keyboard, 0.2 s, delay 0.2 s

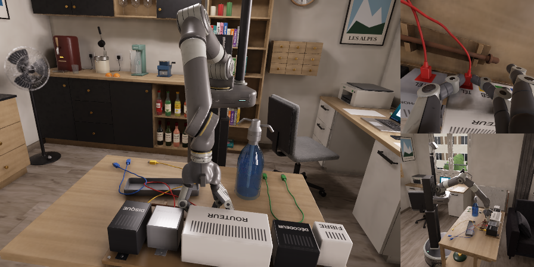R 23 501 617, 4 99 -15, 100 -3 6, 10, tips 0 -16 174, 30 95 176, 0 16 177, -30 95 176. Base. Camera 1354, 1 36 93, 100 -4 0

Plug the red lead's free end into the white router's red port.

> s1 z7 thumb 0 -2 0 middle 0 4 0
